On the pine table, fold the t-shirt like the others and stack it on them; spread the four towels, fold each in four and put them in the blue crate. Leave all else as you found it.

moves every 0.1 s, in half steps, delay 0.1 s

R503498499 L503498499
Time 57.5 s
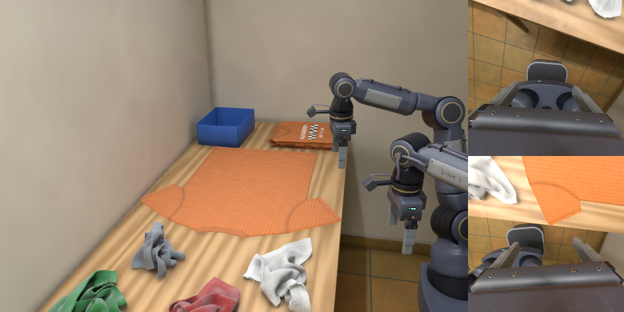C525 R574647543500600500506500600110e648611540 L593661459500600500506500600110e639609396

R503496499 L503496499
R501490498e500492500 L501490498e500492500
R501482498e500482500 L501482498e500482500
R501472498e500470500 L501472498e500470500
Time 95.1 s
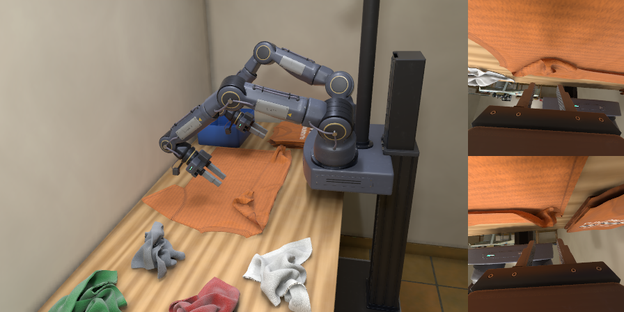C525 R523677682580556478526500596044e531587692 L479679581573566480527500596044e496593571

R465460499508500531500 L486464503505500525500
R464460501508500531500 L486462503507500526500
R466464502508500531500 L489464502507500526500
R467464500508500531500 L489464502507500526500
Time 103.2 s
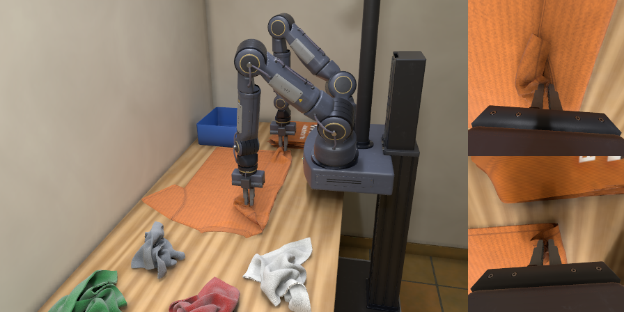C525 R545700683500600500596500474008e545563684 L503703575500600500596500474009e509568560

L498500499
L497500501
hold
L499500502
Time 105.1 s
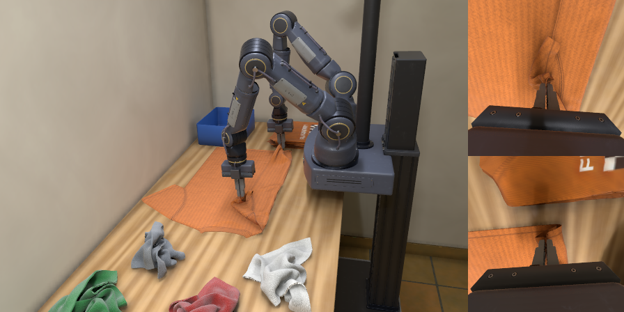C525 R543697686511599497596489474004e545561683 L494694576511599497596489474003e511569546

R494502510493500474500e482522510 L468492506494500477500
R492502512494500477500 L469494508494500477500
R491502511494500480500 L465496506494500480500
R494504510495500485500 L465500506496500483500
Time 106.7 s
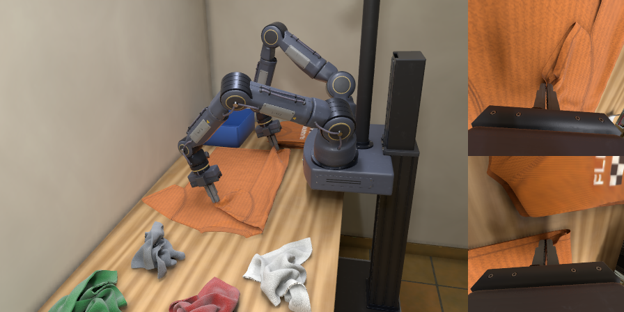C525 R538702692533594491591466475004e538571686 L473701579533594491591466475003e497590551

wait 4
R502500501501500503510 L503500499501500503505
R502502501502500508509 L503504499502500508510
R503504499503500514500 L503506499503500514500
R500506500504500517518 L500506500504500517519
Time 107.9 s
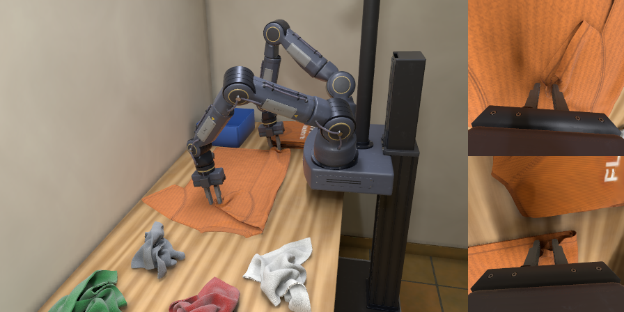C525 R537704692514599496595486474025e541568688 L472704579514599496595486474025e500584549

R474502507508500524500 L473502504508500524500
R469502508505500518500 L468500506507500519503
R464500508502500511500 L465500506
R465500511500500504503 L466498509
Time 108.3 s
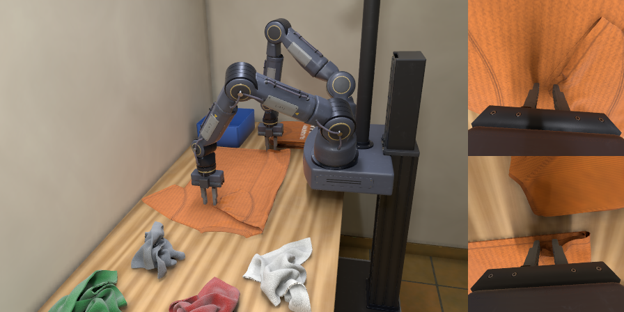C525 R530704694500600500596500473025e541568689 L465704581500600500596500474028e501583549

R467498510 L469498508
R474498507 L473498504499500502500
R481498504 L481498504
R488500504 L488500504
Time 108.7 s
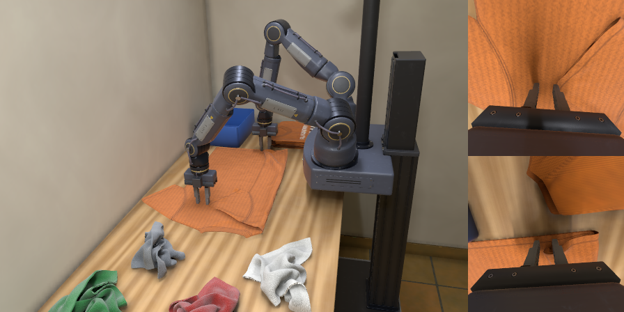C525 R524704696500600500596500474025e541569689 L459704582500600500596500474028e499586550

R494500501 L493500503
hold
hold
hold
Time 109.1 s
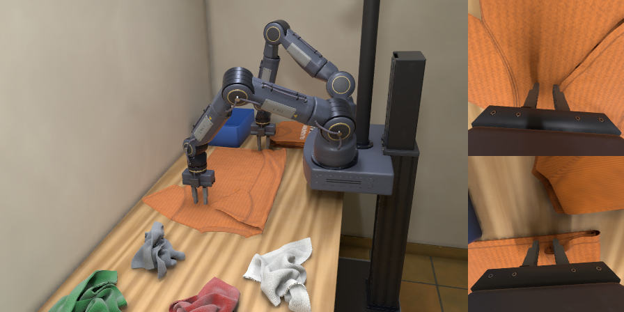C525 R523704696500600500596500473028e540569689 L458704582500600500596500473028e499587550

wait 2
R498486499503500499500 L497486501499502502500
R493474496508500498503 L494472501498506503503
R485460493511500498500 L488460504494508506500
R479452491512500496505 L484454506493510507505
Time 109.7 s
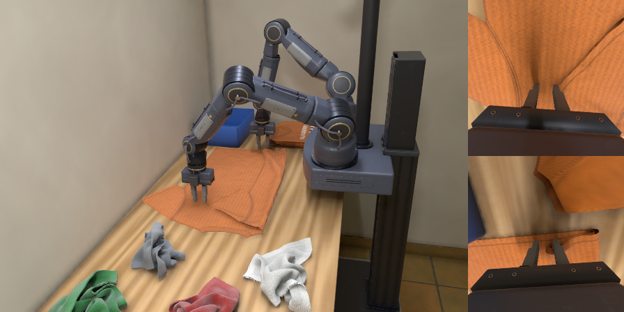C525 R522701695501600503596500474028e541566682 L457701583498600499596501471028e500583551

R469444492517500496500 L474446512489514510500
R461444494519500496500 L470444514488516511500
R454454497520500494500 L460450517486518510500
R445462500520500494500 L454456520484520511500
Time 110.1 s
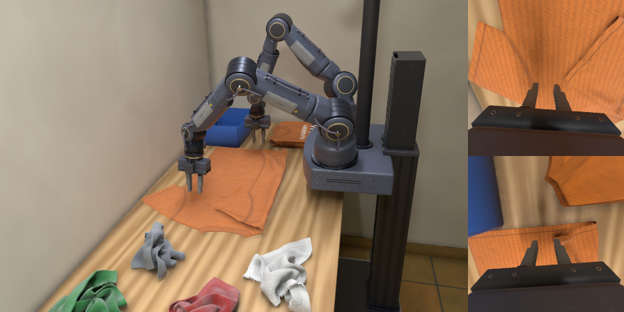C525 R515690694504599514596500474033e541561665 L451690585491599492592505462033e503578556

R440472504520500494500 L449466527484520511500
R435478508520500494500e476526449 L447472530484520511500
R434482510519500496500 L444476531484520511500
R430484512519500496500 L443480530484522511500
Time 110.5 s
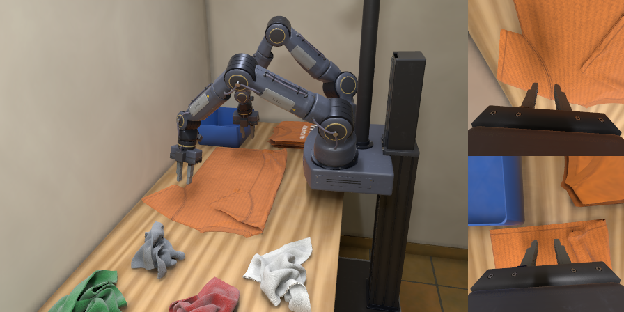C525 R502685695508595529596500473033e537566654 L440684590482597482585506448033e501580565

R434488514519500496500 L447486528484520511500
R434492517517500496500 L448490526484520511500
R435504520511500498500 L452502524486518507500
R437514524 L457512520487514506500
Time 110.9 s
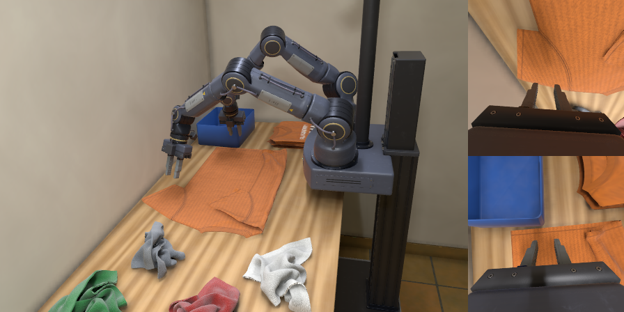C525 R488683698511591540596500473033e530575649 L429681596472593475576505435033e499586573

R442526524 L460524517488512504500
R446534525 L466532516491510503500
R456536524 L472534510492508505500
R464532522 L478532508493508503500
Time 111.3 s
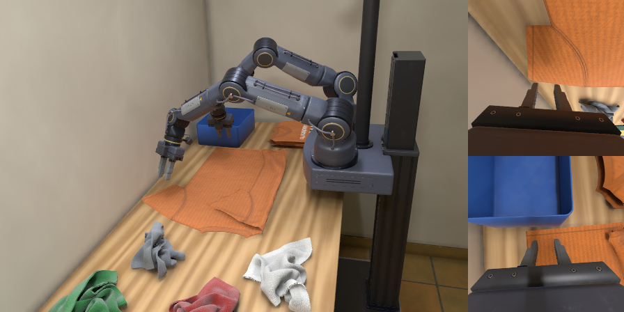C525 R476689703512591541596500473033e524587654 L421687600468590470571501429033e496597580

R476524515 L487524506496506502500
R484518511 L492520502496504502500
R492508505
R499504502 L502502501
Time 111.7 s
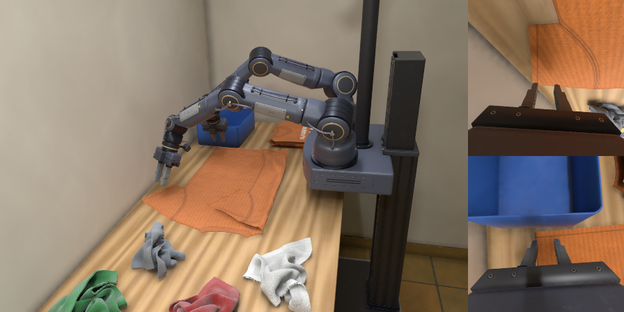C525 R471694706512591541596500473033e521593657 L417693601466588468568500427033e495602582

hold
hold
R502500501 L498500499
R502502501 L494504498
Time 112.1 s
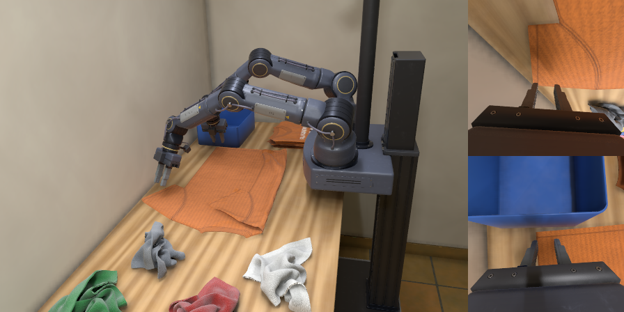C525 R471694706511591541596500473033e521593657 L417692601465588468568500427033e495602583

R501504503 L491508499
R501506503 L490512501
R502510504 L489514502
R503512502 L487514501
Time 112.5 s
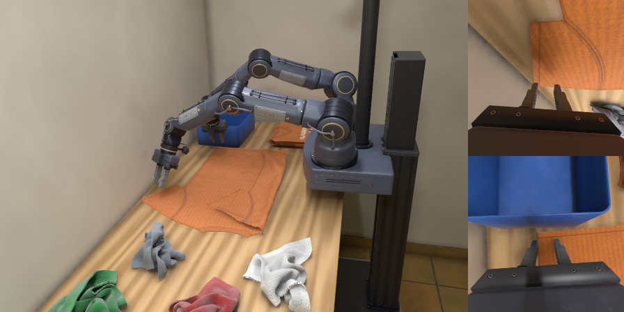C525 R470696707511591541596500473033e521594658 L415695601465588468568500427033e495607584

R503514502 L487516501
R501516503 L490518501
R501518503 L492518502
R502518504 L494518501
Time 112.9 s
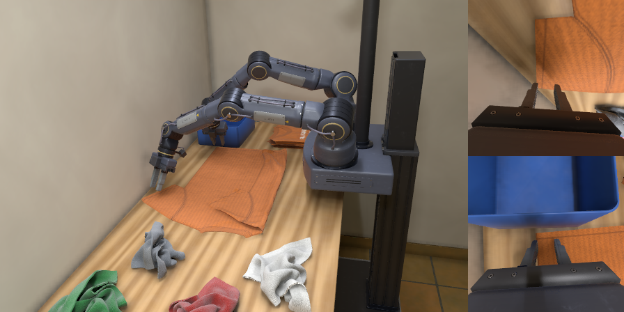C525 R470699708511591541596500473033e520597658 L412699601466588468568500427033e494613585

R503518502 L494520501
R503520502 L497522501
R503518499 L500520500
R502516501 L500514500
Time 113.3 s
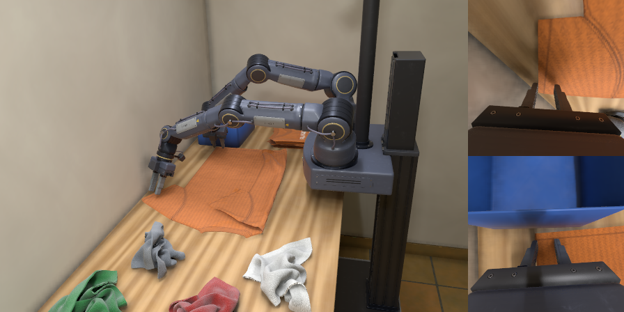C525 R470703708512591541596500473033e519600659 L411703602466588468568500427033e494619587

R503512499 L501510498
R502508501 L501506498
R503506499 L503506499
hold
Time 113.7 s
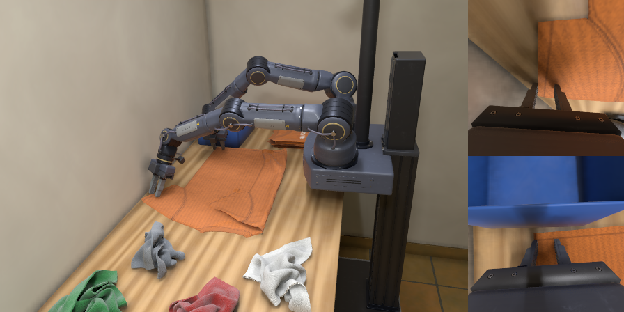C525 R470705708511591541596500473033e519601659 L410705602465588468568500427033e495621587

hold
R503506499500500500496 L504504498500502500497
hold
hold
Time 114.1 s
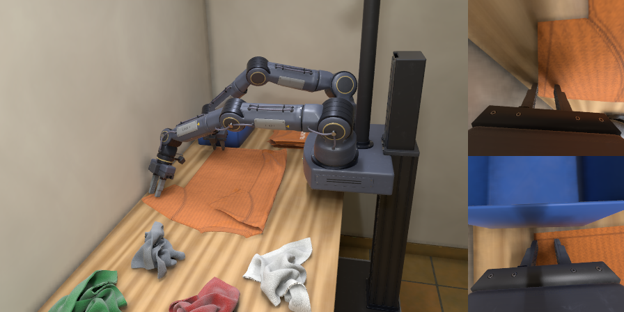C525 R470705708512590541596500473031e518601659 L410705602465588468567501426033e494620587

hold
hold
hold
R502506501499500502497 L504506498499500497496
R504506500
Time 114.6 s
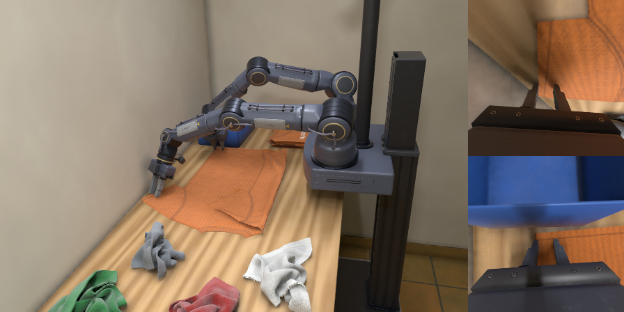C525 R470705708512590541596500473026e518601659 L410705602465588468567500426026e494621587

R506506499499500502496 L507504497500500500497
L508504495
R506506499500500500497 L508506495500500500496
R507506500 L508506495
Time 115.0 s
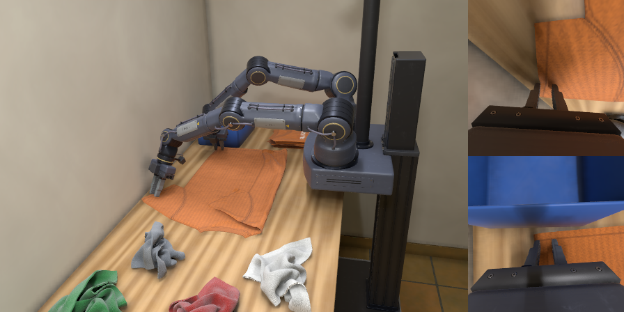C525 R471705708511591541596500474020e519601659 L411705601464588469567501426020e494620586

R507506500500500500496 L508504495499498497497
R508506498 L509506494
R508506498500500500497 L508506495501500498496
hold
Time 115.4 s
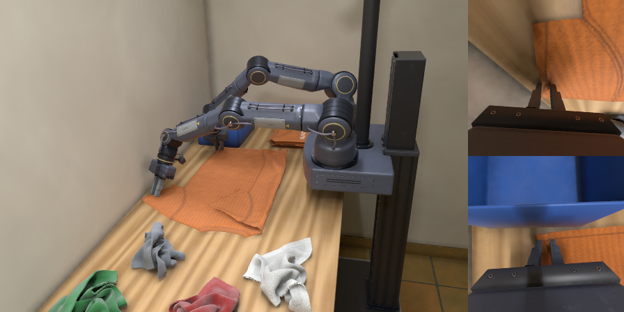C525 R472705708511590541597500474013e519600658 L411705601465588469568501426013e494619586

R508506498500500500497 L508506495500500500497
hold
R508506498499500502495 L508506495498500499495
R510506499498500499495 L509506494499500497495
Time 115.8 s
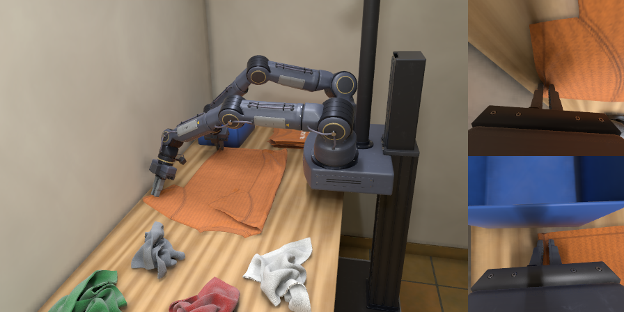C525 R472705708511590541597501474005e519599658 L412705600464588468568501426004e494618585

R508506498 L509504494
R511506498 L510506495
R514506497500502500500 L510506495
R511506498500502500490 L510506495
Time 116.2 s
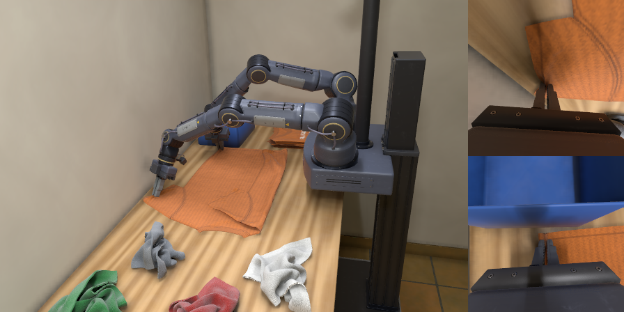C525 R473705707511590541596500474005e519599657 L412705600465588468568501426004e494616585

hold
hold
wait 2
R507502500 L507492497500498500500
R507498497 L507480497500496500500
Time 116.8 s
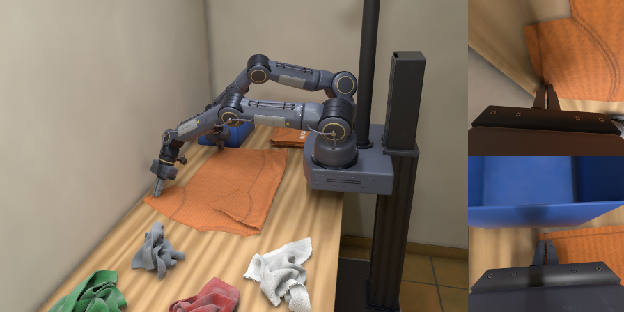C525 R473705707511590541596501473004e519599657 L413704599465588468568500427004e494615584

R507490497 L507460497500494500500
R507484497 L512448496500492500500e499468490
R507478497 L518438495500490500500
R508478495 L520436494500490500500
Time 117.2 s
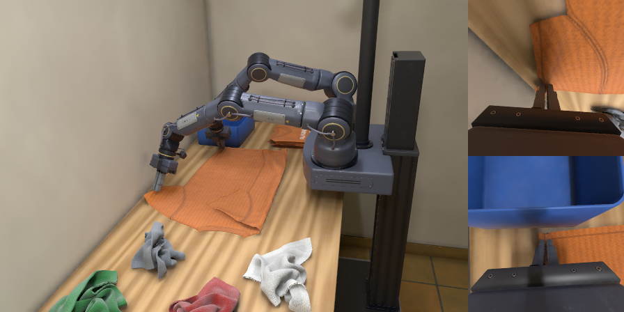C525 R474702707511591541596500473004e520596657 L415695599467588467572501430004e494607582

R510478495 L523434494497488501500
R512478496 L527434491494486501500
R514478497 L533438490492484502500
R514480497 L538440489491482503500
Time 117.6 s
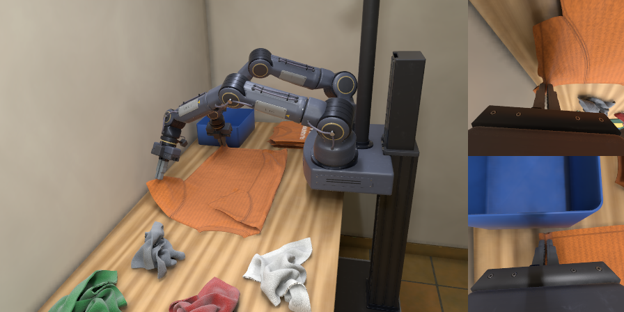C525 R476698706511591541596500473004e522592655 L420682597469587461578499437004e497596582

R515480495 L544444490489482502500
R517482496 L549448486488482504500
R519484496 L555454485488482504500
R520486494 L557460485490482505500
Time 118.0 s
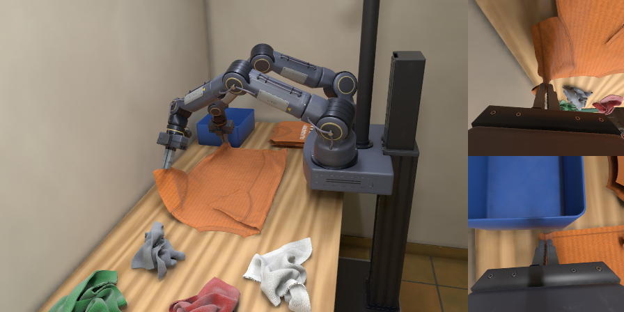C525 R479694705511591541596500473004e523587654 L429672594472582450585497448004e502585583

R523488494 L562466485492480505500
R522488495 L563472483495480504500
R522492495 L566476483495480504500
R523492494 L567478481495482504500
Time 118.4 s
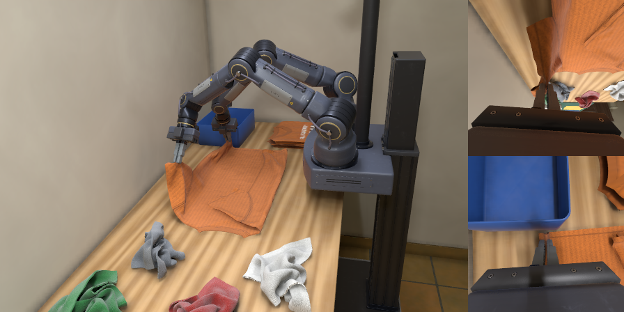C525 R483692704511591541596500473004e525583652 L442666591477579443592499460004e507576583

R525494495 L566482483496482502500
R525494495 L570486481496482502500
R523498494499500502500 L568494482500482504500e518474487
R522498492501500506500 L568500482502482508500
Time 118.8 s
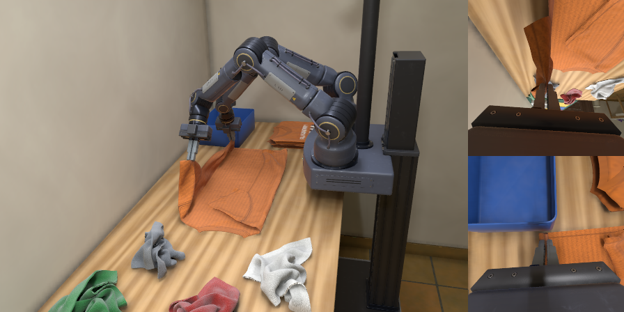C525 R488692703511591541596501473004e527580651 L455663587482577439596500472004e512569582

R520500494503500507500 L567506481505480510500
R520502494503500509500 L566512483508482510500
R519506496503500509500 L563520483511482509500
R519506496502500511500 L563524483510482511500
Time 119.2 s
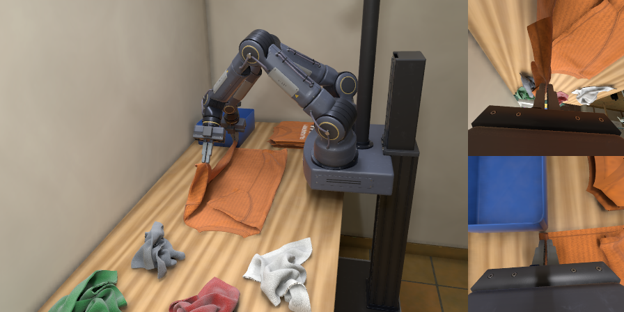C525 R492692702505590543596507473004e529578647 L469666584484579441598509485004e516563579

R518506495501500510500 L560526484510482511500
R519506496502500511500 L560530484510482511500
R518508495503500509500 L557534485515482510500
R518510495503500509500 L555540485518482509500
